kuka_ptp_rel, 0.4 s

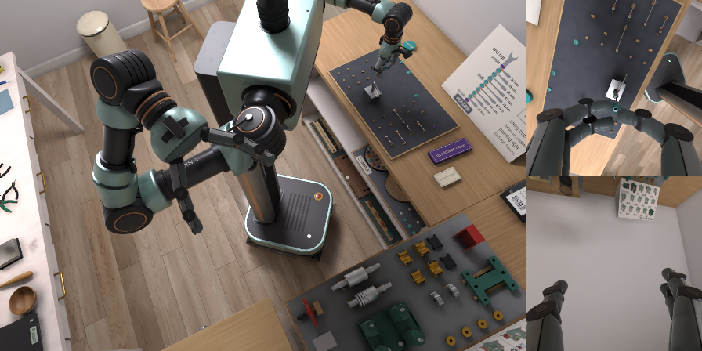R joints 103 138 133 -56 105 129, 102 -430 1647, 79 -46 -39, 52 85 5, 126, tips 0 -75 146, 12 74 147, -12 74 147. L joints -20 52 119 47 -89 81, 329 389 1029, 0 0 -100, -51 -86 0, 4, tips 0 12 130, 12 -11 131, -12 -7 130. Torso joints 937. Base. Camera 262 -595 2130, -22 37 -90, 96 26 -12

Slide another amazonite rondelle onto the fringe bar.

R: PTP_REL {A1 -0.06, A2 0.09, A3 0.03, A4 0.04, A5 -0.11, A6 0.00}
L: PTP_REL {A1 -5.89, A2 7.47, A3 2.04, A4 3.71, A5 7.00, A6 16.52}
L: GRIP(1.4)
